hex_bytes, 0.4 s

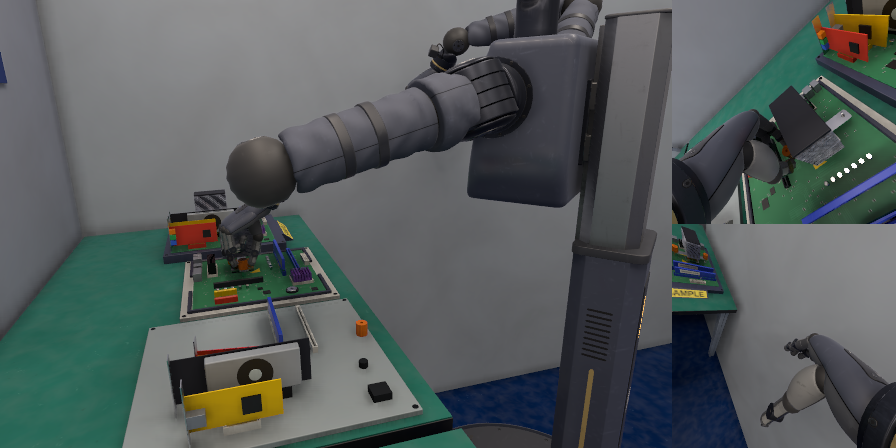R 240 95 1416, 0 100 0, -80 0 60, 96, tips 15 -12 123, 21 106 124, 4 106 125, -13 107 122, -28 104 102. L -208 347 920, 0 100 0, 98 0 17, 10, tips 14 -29 124, 16 -65 126, 6 -44 73, -10 -41 65, -22 -39 59. Base. Camera 388, -1 29 96, 100 3 0

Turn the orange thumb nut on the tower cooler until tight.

8008008008008008000008008008008008008008008008008008008008008008008037F480E800800800E128008008007F77FA7FC80080080080080E80D8008008007FF800802
